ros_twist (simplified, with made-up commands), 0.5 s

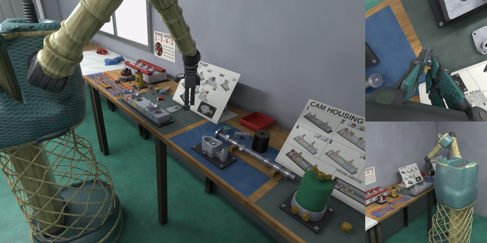R 671 -285 147, 1 1 -100, 49 87 2, 11. Base. Camera 123 -1226 641, 41 76 -49, 89 -46 2

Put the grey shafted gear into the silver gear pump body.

twist: {linear: {x: -0.023, y: -0.275, z: 0.002}, angular: {x: -0.01, y: 0.01, z: -0.34}}
gripper: {position: 0.000}
cmd_vel: {linear: {x: 0.000, y: 0.000}, angular: {z: 0.000}}
